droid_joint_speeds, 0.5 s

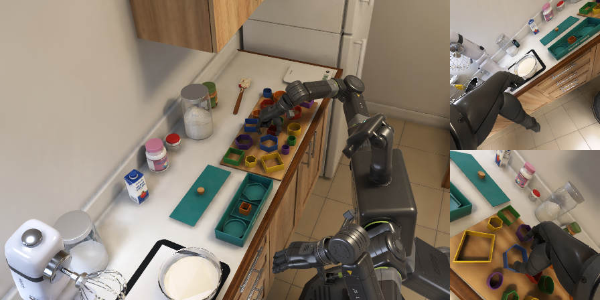R joints -16 94 52 125 85 -82 42, 407 -366 106, 1 2 -100, 100 -6 1, 36, tips 16 11 124, 15 82 125, 6 43 74, -10 41 66, -22 39 60. L joints 141 79 -67 107 112 -112 20, 301 373 284, 0 0 -100, -94 34 0, 96, tips 15 12 123, 21 -106 124, 4 -106 125, -13 -107 122, -28 -104 102. Torso joints 202. Base. Camera 372 1023 1331, 11 -72 -69, -99 -10 -6

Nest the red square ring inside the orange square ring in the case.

[0.07, -0.41, -0.01, -0.05, -0.45, -0.38, 0.11, 0.62, 0.000, 0.000, 0.000, 0.000, 0.000, 0.000, 0.000, 0.000, 0.000, 0.000, 0.000, 0.000, 0.000, 0.000, 0.000, 0.00, 0.00, 0.00, 0.00, 0.00, 0.00, 0.00, 0.00, 0.000, 0.000, 0.000, 0.000, 0.000, 0.000, 0.000, 0.000, 0.000, 0.000, 0.000, 0.000, 0.000, 0.000, 0.000, 0.000, 0.000, 0.000, 0.000]
